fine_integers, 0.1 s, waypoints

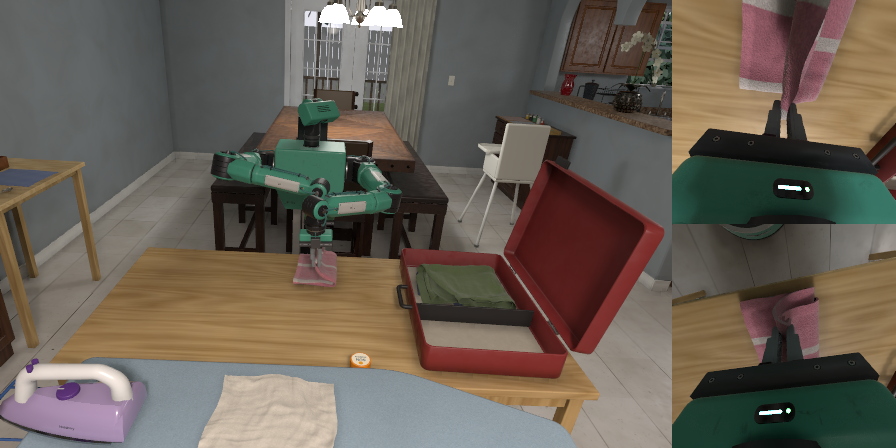R 539 60 896, 0 4 -100, 1 100 4, 8. L 716 53 894, 1 5 -100, 1 100 5, 9. Base. Camera 2038 62 1633, -91 4 -41, 1 100 6
53937,6019,89640,155,31396,698,826,71588,5261,89387,227,31316,817,946,0,0,0

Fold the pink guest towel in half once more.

53886,5752,89449,158,31374,1656,501,71577,4873,89263,230,31303,1774,545,3,0,3
